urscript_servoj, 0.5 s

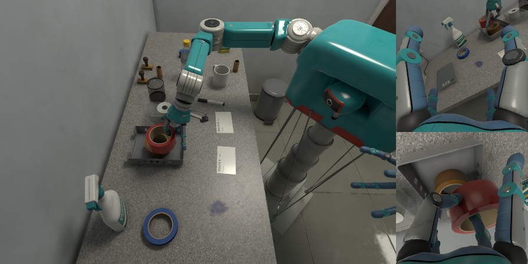R joints 66 66 -61 90 72 -77 49, 573 -376 134, 34 -7 -94, 92 -17 35, 8, tips 0 -9 121, 80 0 120, 0 12 123, -81 0 120. L joints 25 39 0 143 -115 64 -65, 403 150 320, 60 -78 -18, -74 -63 25, 126, tips 0 73 123, 73 0 123, 0 -73 123, -73 0 123. Torso joints 528. Camera 834 18 768, -42 -42 -80, -73 69 2
servoj([1.1565, 1.1494, -1.0595, 1.5651, 1.2632, -1.3416, 0.8548]) # right
rq_move(239) # right
set_thumb([0.000, -0.009, 0.121]) # right
set_index([0.080, 0.000, 0.120]) # right
set_middle([0.000, 0.012, 0.123]) # right
set_ring([-0.081, 0.000, 0.120]) # right
servoj([0.4355, 0.6872, 0.0080, 2.4944, -2.0055, 1.1249, -1.1428]) # left
rq_move(0) # left
set_thumb([0.000, 0.073, 0.123]) # left
set_index([0.073, 0.000, 0.123]) # left
set_middle([0.000, -0.073, 0.123]) # left
set_ring([-0.073, 0.000, 0.123]) # left
set_torso([0.528])

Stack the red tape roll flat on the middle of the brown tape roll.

servoj([1.0998, 1.2095, -1.0495, 1.5434, 1.2609, -1.2949, 0.8504]) # right
rq_move(255) # right
set_thumb([0.000, 0.012, 0.106]) # right
set_index([0.084, 0.000, 0.117]) # right
set_middle([0.000, -0.023, 0.091]) # right
set_ring([-0.084, 0.000, 0.117]) # right
servoj([0.4357, 0.6880, 0.0090, 2.4952, -2.0053, 1.1251, -1.1423]) # left
